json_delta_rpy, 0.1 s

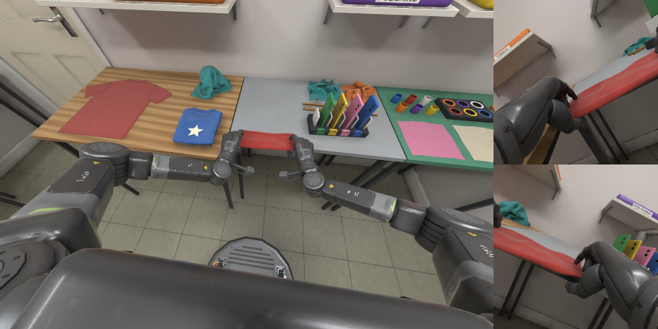R 563 -108 -2, 68 27 -68, 71 0 71, 27, tips 15 18 124, 15 76 125, 7 44 74, -10 40 66, -21 39 59. L 564 104 -1, 70 -14 -70, -71 0 -70, 27, tips 15 -18 124, 15 -76 126, 7 -44 74, -10 -40 66, -21 -40 59. Base. Head 8 54. Camera 97 10 556, 53 8 -85, 14 -99 -1

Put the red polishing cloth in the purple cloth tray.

{"right": {"position": {"x": -0.1, "y": 0.0, "z": 3.0}, "grip": 0.22, "thumb": {"thumb_x": 0.0, "thumb_y": 2.0, "thumb_z": 0.0}, "index": {"index_x": 0.0, "index_y": -2.0, "index_z": 0.0}}, "left": {"position": {"x": -1.0, "y": -0.1, "z": 2.1}, "grip": 0.20, "thumb": {"thumb_x": 0.0, "thumb_y": -2.0, "thumb_z": 0.0}, "index": {"index_x": 0.0, "index_y": 3.0, "index_z": 0.0}}}
